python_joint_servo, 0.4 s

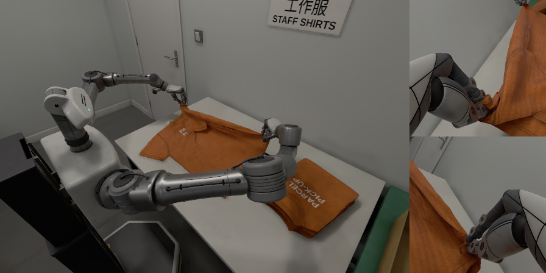R joints 96 73 -117 80 15 30 85, 766 -294 165, 26 32 -91, 60 68 41, 0, tips 17 42 135, 26 54 136, 2 52 135, -12 50 131. L joints 76 79 -74 97 130 -30 -36, 718 295 131, 23 -31 -92, -59 71 -38, 0, tips 17 -43 134, 26 -55 136, 7 -53 136, -11 -51 131. Torso joints 581. Base. Camera 4 -648 792, 54 56 -63, 71 -70 -2
right.servo_j([1.669, 1.267, -2.041, 1.399, 0.254, 0.528, 1.488])
right.gripper.move(0.000)
right.move_thumb(0.017, 0.042, 0.135)
right.move_index(0.026, 0.054, 0.136)
right.move_middle(0.002, 0.052, 0.135)
right.move_ring(-0.012, 0.050, 0.131)
left.servo_j([1.333, 1.374, -1.298, 1.686, 2.264, -0.521, -0.624])
left.gripper.move(0.000)
left.move_thumb(0.017, -0.043, 0.134)
left.move_index(0.026, -0.055, 0.136)
left.move_middle(0.007, -0.053, 0.136)
left.move_ring(-0.011, -0.051, 0.131)
torso.move(0.581)
base.move(0.000, 0.000, 0.000)

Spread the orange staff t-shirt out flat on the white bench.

right.servo_j([1.584, 1.161, -2.009, 1.287, 0.309, 0.428, 1.480])
right.move_thumb(0.023, 0.084, 0.112)
right.move_index(0.018, 0.030, 0.124)
right.move_middle(0.006, 0.042, 0.129)
right.move_ring(-0.011, 0.051, 0.131)
left.servo_j([1.374, 1.284, -1.414, 1.608, 2.128, -0.436, -0.481])
left.move_thumb(0.022, -0.083, 0.113)
left.move_index(0.018, -0.029, 0.123)
left.move_middle(0.005, -0.039, 0.128)
left.move_ring(-0.011, -0.052, 0.131)
